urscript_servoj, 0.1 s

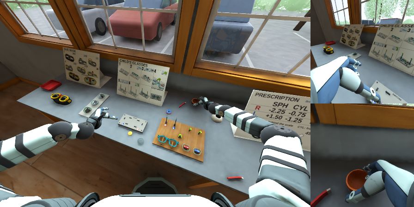R joints 79 51 71 71 9 16 -17, 682 -329 36, 47 52 -71, 74 -68 -1, 53, tips 13 -6 104, 13 82 106, 5 37 62, -8 34 56. L joints 91 80 77 135 34 49 0, 492 259 147, 52 -52 -68, -71 -71 0, 61, tips 13 11 103, 13 -89 104, 5 -37 62, -8 -34 56. Torso joints 736. Base. Head 0 49. Camera 132 0 647, 66 0 -75, 0 -100 0
servoj([1.3831, 0.8901, 1.2455, 1.2471, 0.1641, 0.2857, -0.2921]) # right
rq_move(89) # right
set_thumb([0.013, -0.006, 0.104]) # right
set_index([0.013, 0.082, 0.106]) # right
set_middle([0.005, 0.037, 0.062]) # right
set_ring([-0.008, 0.034, 0.056]) # right
servoj([1.5934, 1.3958, 1.3426, 2.3496, 0.5858, 0.8583, 0.0000]) # left
rq_move(63) # left
set_thumb([0.013, 0.011, 0.103]) # left
set_index([0.013, -0.089, 0.104]) # left
set_middle([0.005, -0.037, 0.062]) # left
set_ring([-0.008, -0.034, 0.056]) # left
set_torso([0.736])
set_base([0.000, 0.000, 0.0000])
set_head([-0.0009, 0.8499])

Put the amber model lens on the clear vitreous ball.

rq_move(113) # right
set_thumb([0.013, -0.001, 0.104]) # right
set_index([0.013, 0.081, 0.105]) # right
set_middle([0.005, 0.037, 0.063]) # right
set_ring([-0.008, 0.034, 0.055]) # right
set_thumb([0.013, 0.010, 0.103]) # left
set_index([0.014, -0.089, 0.104]) # left
set_middle([0.005, -0.036, 0.062]) # left
set_base([0.000, 0.000, 0.0002])
